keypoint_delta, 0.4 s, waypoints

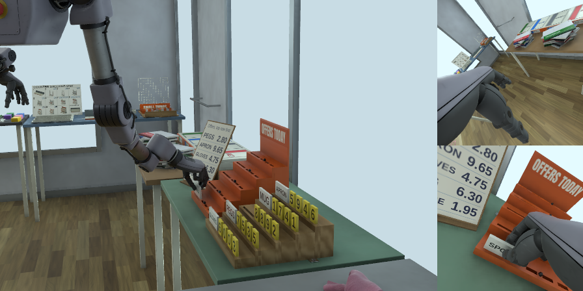R -84 486 1734, 16 97 20, 95 -20 22, 5, tips 15 34 124, 21 54 126, 5 55 125, -12 43 56, -28 40 51. L -837 201 2017, 0 100 0, -24 0 -97, 96, tips 15 12 123, 26 -105 124, 5 -106 125, -16 -106 122, -40 -102 103. Base. Camera 547, 0 19 98, 100 2 0

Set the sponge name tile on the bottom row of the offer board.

R500485499483504497517497504t500494500i501512499m500510500r500498508l501498505 L500500500 B500500500
